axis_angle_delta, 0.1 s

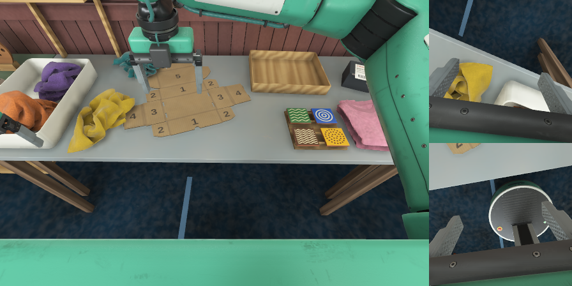R 491 99 1057, 0 0 -100, 0 -100 0, 110. L 420 534 918, 7 -8 -99, -20 97 -9, 110. Base. Head 0 54. Camera 127 3 1342, 59 0 -81, 0 -100 0

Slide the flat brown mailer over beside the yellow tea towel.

right position: 0.0 0.0 0.0; rotation: 0.87 -0.49 0.01 0.1
left position: 1.5 -1.4 -1.1; rotation: -0.37 -0.64 0.68 1.5
base: 0.0 0.0 0.0
